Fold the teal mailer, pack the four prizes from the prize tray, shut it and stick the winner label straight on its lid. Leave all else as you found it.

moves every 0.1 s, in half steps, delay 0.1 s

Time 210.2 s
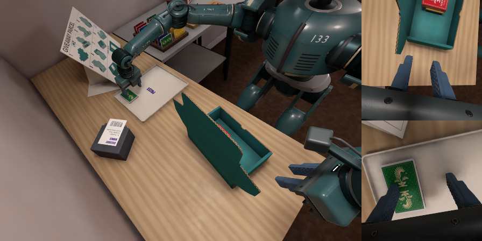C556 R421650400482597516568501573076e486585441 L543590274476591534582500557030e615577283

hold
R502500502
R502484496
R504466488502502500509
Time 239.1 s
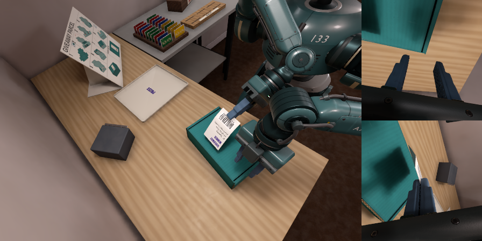C556 R524609321427561469449421467000e538537398 L530615286479597486557500418040e614573285

R500500500
R500500500500500500500
hold
R500504500
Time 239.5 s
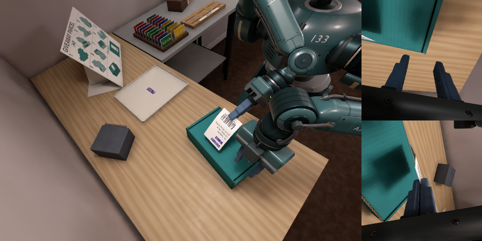C556 R524609321426560469450421464000e539537397 L530615286479597486557500418040e614573285

R498518498
R496532498
R496532498
R500526500e486516488 L498500504
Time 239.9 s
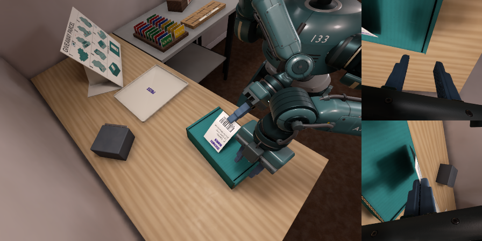C556 R524614321426560470450421464000e538539395 L530615286479597486557500418040e614573285

R508526506e480518488 L488500516
R516526512e490514488 L478502530
R518528512 L474504536
R518532512 L474504536
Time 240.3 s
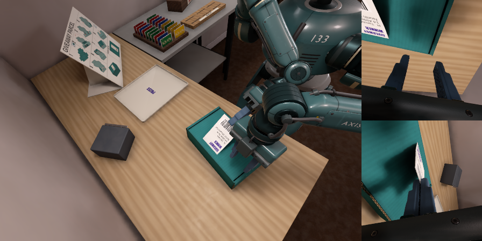C556 R527620323427560469450421464000e536542392 L526615291479597485557500418040e610572287

R514534510 L474504536
R510534506e492520484 L474504536
R506534504e480530482 L476504536
R504534502e486526482 L474510536
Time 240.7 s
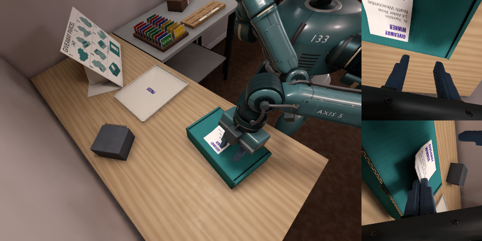C556 R529627325427561469450421464000e536545389 L520616298479597485558500418040e605572289

R502522502 L472518540
L472526542
L472532542
L472538540
